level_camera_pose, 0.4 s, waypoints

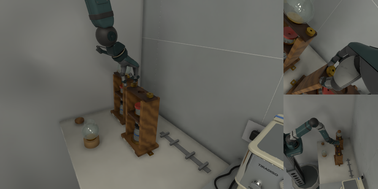R -44 246 667, 0 100 0, 77 -1 64, 19, tips 16 24 124, 16 73 126, 6 43 74. Base. Camera 540, 2 41 91, 100 -4 0
R489561417500600500577499564019t500500500i500500500m500500500 B500500500

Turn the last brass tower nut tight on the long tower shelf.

R496562412500600500580500560017t499499500i499495499 B500500499
